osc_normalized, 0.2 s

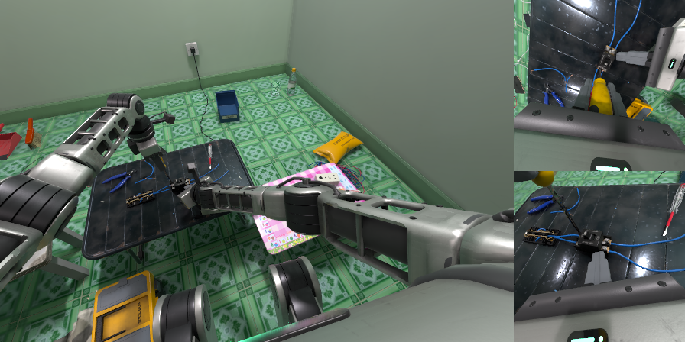R 566 120 301, 67 43 -60, 54 -84 0, 0. L 599 178 417, 2 0 -100, -95 -31 -2, 27. Base. Head -15 50. Camera 114 -19 888, 62 -16 -77, -25 -97 0

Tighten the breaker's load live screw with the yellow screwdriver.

[0.000, 0.000, 0.000, 0.000, 0.000, 0.000, 1.00, -0.002, -0.004, -0.008, 0.000, 0.000, 0.000, 1.00, 0.000, 0.000, 0.000, 0.000, 0.000]
